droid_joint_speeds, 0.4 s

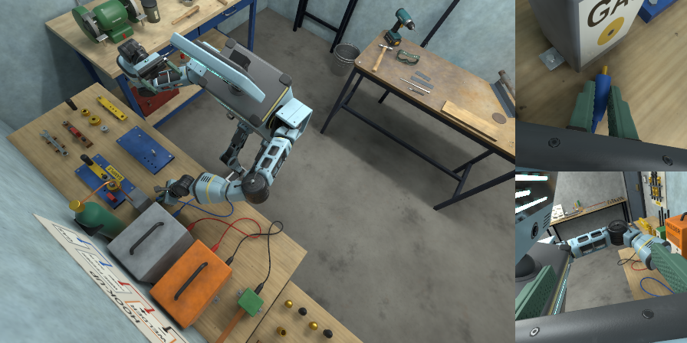R joints 86 43 0 124 -54 71 -1, 342 -169 442, 1 100 -7, 100 -1 -7, 110. L joints 119 19 -109 84 -106 33 27, 633 -22 19, 43 -49 -75, -77 -64 -2, 16. Torso joints 393. Base. Camera 728 520 1174, -39 -23 -89, -64 76 9

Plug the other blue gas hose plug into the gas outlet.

[0.00, 0.00, 0.00, 0.00, 0.00, 0.00, 0.00, 0.00, 0.18, 0.08, 0.10, 0.48, -0.45, 0.39, 0.84, 1.00, 0.000, 0.000, 0.000, 0.000]
